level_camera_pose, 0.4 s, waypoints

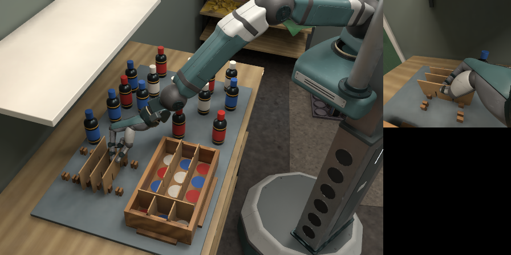R -186 797 710, -25 73 -63, -93 -1 36, 0, tips 15 38 124, 17 52 125, 7 44 66. Base. Camera 1690, 3 69 73, 100 -4 0
R454699428475573437407499536000t500500500i500500500m500500500 B500500500

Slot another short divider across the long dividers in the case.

R458687425481579442404495526000t501508498i501492497m500501497
